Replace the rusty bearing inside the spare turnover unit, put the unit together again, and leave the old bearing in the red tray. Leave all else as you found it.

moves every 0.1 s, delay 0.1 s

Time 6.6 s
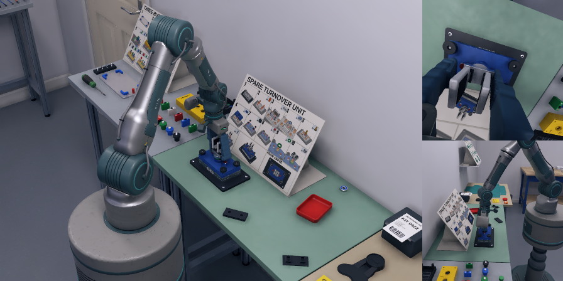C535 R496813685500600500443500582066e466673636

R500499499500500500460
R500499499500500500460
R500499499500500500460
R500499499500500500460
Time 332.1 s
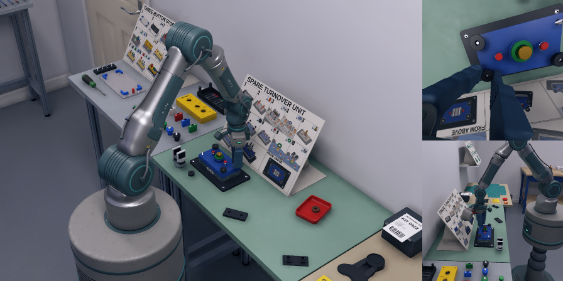C535 R516818673500600500493500600021e478676631

hold
R497499500500500500510
R496499501500496500507
R494497501500475500500
R493495500501453500500
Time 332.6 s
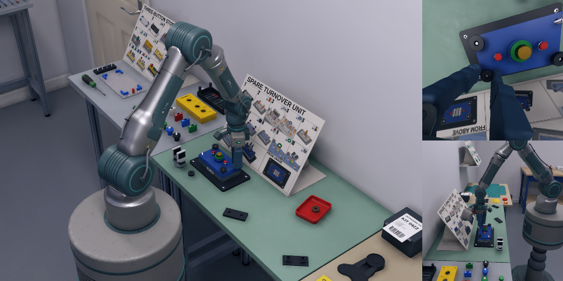C535 R515818673500600500487500599029e478676632

R493494497502442501500
R494495495502440502500
R496494493501440502500
R497494493500440502500
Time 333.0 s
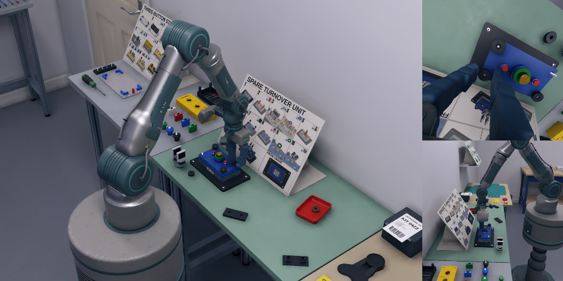C535 R513816672498600502417497555029e477674630

R498496492500441502500
R499498492500441503500
R501500492499440502500
R502502492499440502500
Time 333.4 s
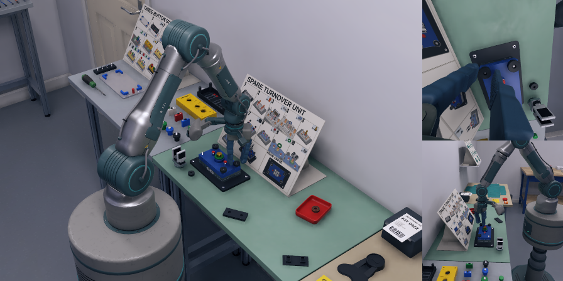C535 R512815669495600499405495469029e477674629

R504504493499440501500
R506504495498441501500
R506504497498441500500
R505503499498444500500
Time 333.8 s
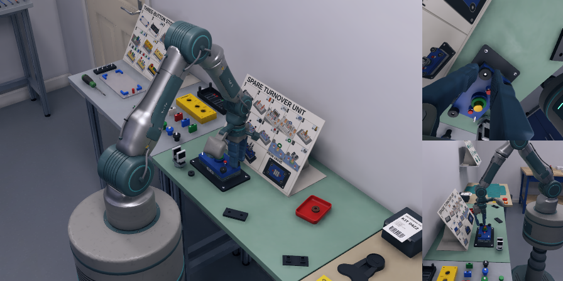C535 R515817667497600493465492407029e478676631

R503501499499465500500
R501500500499488499500
R500499499
hold
